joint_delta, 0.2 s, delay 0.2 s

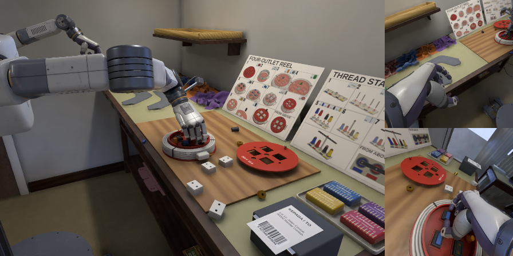R joints 99 39 -113 93 66 -100 152, 597 -315 845, 21 -5 -98, -8 -100 4, 16, tips 17 23 107, 18 64 109, 7 44 65, -10 42 58, -22 41 53. L joints 69 96 -49 116 114 -68 16, 422 360 1030, -10 -36 -93, -97 23 2, 27, tips 15 -14 124, 21 -77 125, 6 -34 76, -9 -32 67, -20 -34 61. Torso joints 588. Base. Camera 162 -966 1225, 49 78 -39, 85 -53 0

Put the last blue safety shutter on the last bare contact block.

R518504506508509487485496t500504499i500503500m500500508r500500504l500500504 L500501500500501501499499t500500500i500500500m500500500r500500501l501500501
